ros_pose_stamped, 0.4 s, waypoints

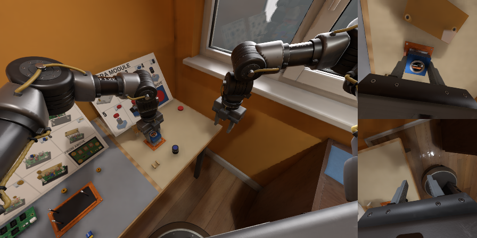R 481 -270 134, 0 0 -100, -82 -57 0, 50. L 555 30 46, 0 0 -100, 60 -80 0, 51. Base. Camera 129 -15 591, 68 -13 -73, -18 -98 0
right_pose: {position: {x: 0.4805, y: -0.2698, z: 0.1342}, orientation: {x: -0.887, y: 0.462, z: -0.002, w: 0.001}}
right_gripper: {position: 0.0503}
left_pose: {position: {x: 0.5548, y: 0.0298, z: 0.0458}, orientation: {x: 0.949, y: 0.315, z: -0.001, w: 0.001}}
left_gripper: {position: 0.0513}
base: {forward: 0.0000, left: 0.0000, turn_left: 0.000}

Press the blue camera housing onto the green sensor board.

right_pose: {position: {x: 0.4806, y: -0.2696, z: 0.1343}, orientation: {x: -0.885, y: 0.465, z: -0.002, w: 0.001}}
left_pose: {position: {x: 0.5532, y: 0.0302, z: 0.0288}, orientation: {x: 0.948, y: 0.319, z: -0.001, w: 0.001}}
left_gripper: {position: 0.0419}
base: {forward: 0.0001, left: 0.0000, turn_left: 0.000}
